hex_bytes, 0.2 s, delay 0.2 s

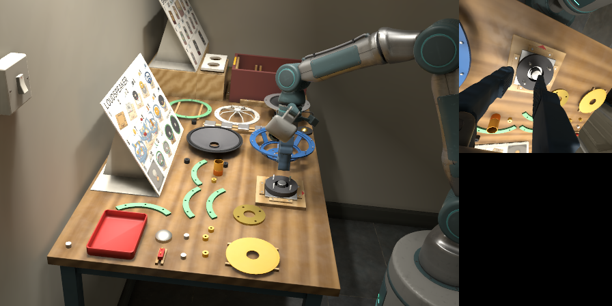R 206 675 1162, 0 98 -22, -5 -22 -97, 40. Base. Camera 762, 4 49 87, 100 -8 0

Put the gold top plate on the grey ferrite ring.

7C68338087FD7D28D18DF800800800
